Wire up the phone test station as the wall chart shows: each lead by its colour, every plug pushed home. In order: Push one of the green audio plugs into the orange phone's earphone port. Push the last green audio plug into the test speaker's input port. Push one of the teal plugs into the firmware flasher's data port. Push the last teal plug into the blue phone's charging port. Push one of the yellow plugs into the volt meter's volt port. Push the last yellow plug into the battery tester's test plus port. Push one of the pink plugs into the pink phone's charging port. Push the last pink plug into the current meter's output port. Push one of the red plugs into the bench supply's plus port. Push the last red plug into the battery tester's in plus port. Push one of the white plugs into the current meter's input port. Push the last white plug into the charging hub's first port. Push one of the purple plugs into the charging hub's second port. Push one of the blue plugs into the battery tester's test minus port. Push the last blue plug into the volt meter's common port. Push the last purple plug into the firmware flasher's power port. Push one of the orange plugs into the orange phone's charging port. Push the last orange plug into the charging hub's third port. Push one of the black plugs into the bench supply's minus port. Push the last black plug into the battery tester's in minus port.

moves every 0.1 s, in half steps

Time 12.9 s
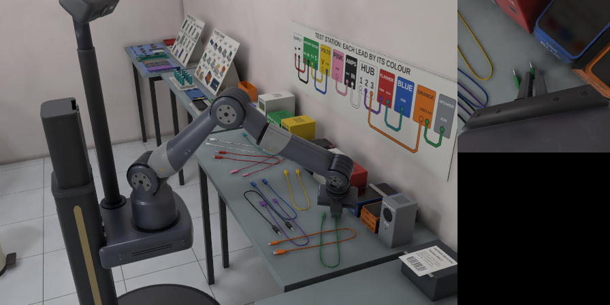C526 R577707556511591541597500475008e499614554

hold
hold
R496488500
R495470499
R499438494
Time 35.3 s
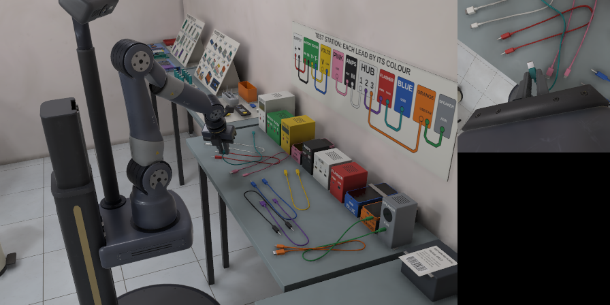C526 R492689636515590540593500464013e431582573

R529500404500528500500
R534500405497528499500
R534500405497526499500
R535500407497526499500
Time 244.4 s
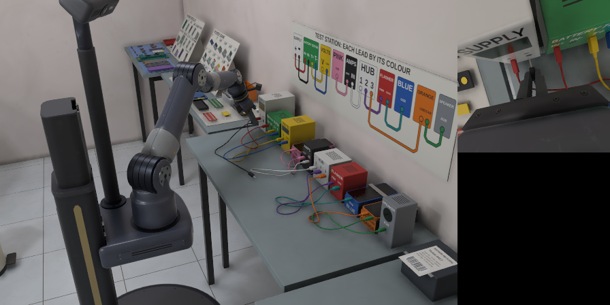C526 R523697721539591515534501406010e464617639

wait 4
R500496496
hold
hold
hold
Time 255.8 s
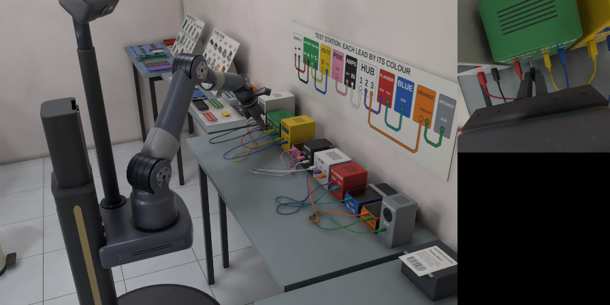C526 R532696701540591515534501406010e466607627

R518498503
R519498505501500497500
R526498508504500491500
R526498508504500488500
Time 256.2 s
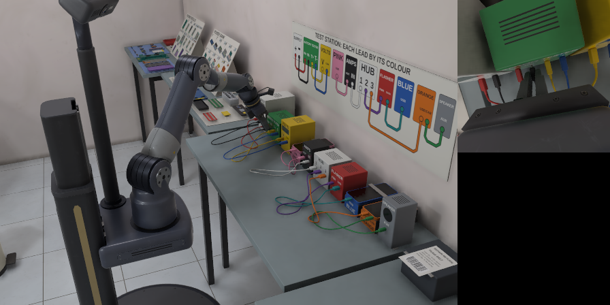C526 R535696702541590515534500406010e468609629

R523496507502500499500
R517494506499500510500
R515496505501500502500
R515498505504498491500
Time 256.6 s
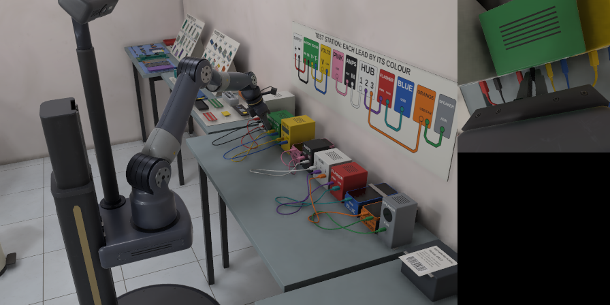C526 R536696703537592513533500406010e470610629

hold
hold
R505498501504500495500
R496498498
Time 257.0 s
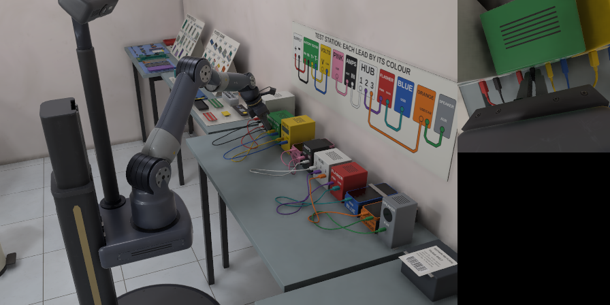C526 R536696703539591514534500406010e469610629

R495496496
hold
hold
R496496498499500498510
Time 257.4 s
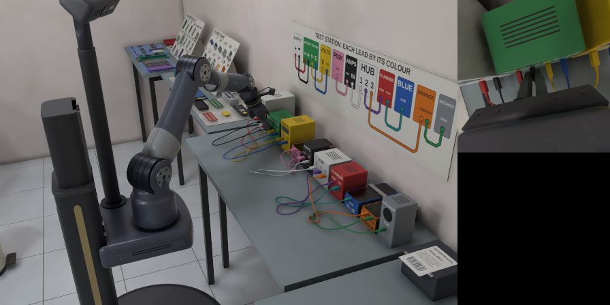C526 R536696703541590515534501406010e469609628

R496496498499500498507
R496496498502500499500
hold
R498490497
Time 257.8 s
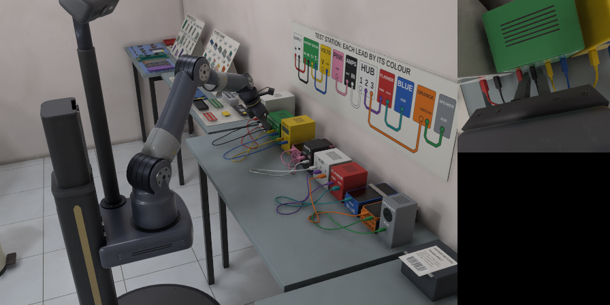C526 R536696703541590516534501406017e468608628

R495476496
R487454494
R472430489
R456418482500500500510
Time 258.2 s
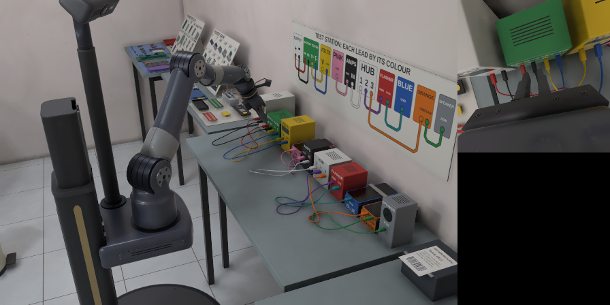C526 R531684701541590516534501406017e465604625

R441420475
R428426473500500500519
R421436470
R423442472498500501513
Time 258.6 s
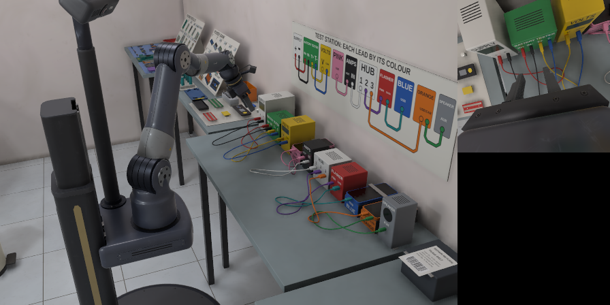C526 R516669696542590516534501406044e454594615

R431448474
R447460478
R465474484
R483484491
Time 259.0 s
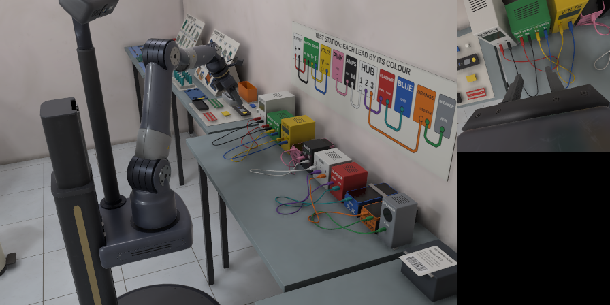C526 R505661692541590515534500406048e447589607

R495494496
hold
hold
hold
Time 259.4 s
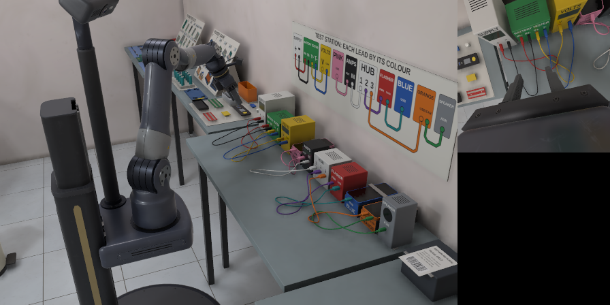C526 R505661692541590515534500406048e447589607

hold
hold
R501500497
hold
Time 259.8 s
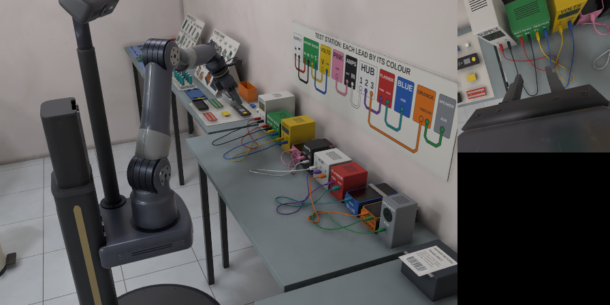C526 R505661692541590515534500406048e447589607

hold
hold
hold
hold
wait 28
done
